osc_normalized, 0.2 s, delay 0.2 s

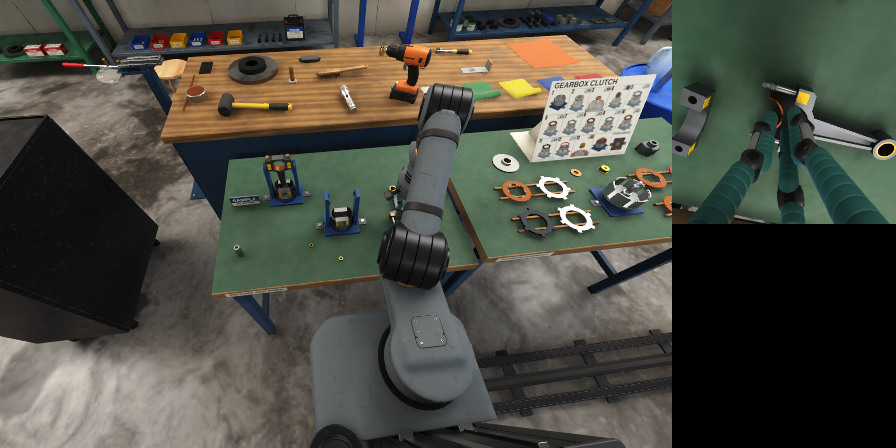R 565 -156 31, 1 -1 -100, 48 87 0, 15. Camera 10 160 860, 55 -7 -83, -12 -99 0

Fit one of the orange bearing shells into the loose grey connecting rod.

[-0.092, -0.007, -0.025, -0.002, -0.004, 0.001, 0.86]
